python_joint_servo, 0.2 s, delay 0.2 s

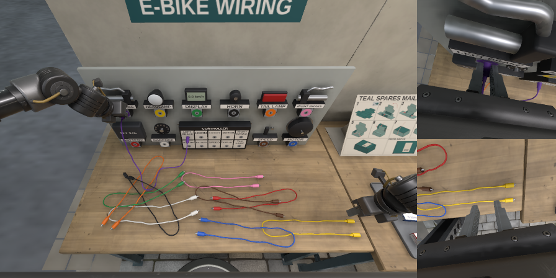R joints 8 77 -30 118 -70 -24 -68, 321 -490 955, 10 1 -99, 10 -99 0, 28. L joints 78 48 -88 92 -54 -29 -56, 664 342 1070, 57 -3 -82, 0 -100 3, 14. Torso joints 905. Base. Head 0 52. Camera 121 0 1595, 62 0 -78, 0 -100 0
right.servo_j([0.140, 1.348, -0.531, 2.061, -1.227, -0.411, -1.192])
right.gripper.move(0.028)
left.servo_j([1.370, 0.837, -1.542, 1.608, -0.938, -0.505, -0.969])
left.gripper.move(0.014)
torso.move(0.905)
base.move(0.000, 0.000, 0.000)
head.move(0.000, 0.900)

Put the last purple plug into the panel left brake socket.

right.servo_j([0.161, 1.329, -0.533, 2.043, -1.252, -0.411, -1.196])
left.servo_j([1.366, 0.812, -1.541, 1.548, -0.913, -0.489, -1.005])
left.gripper.move(0.000)
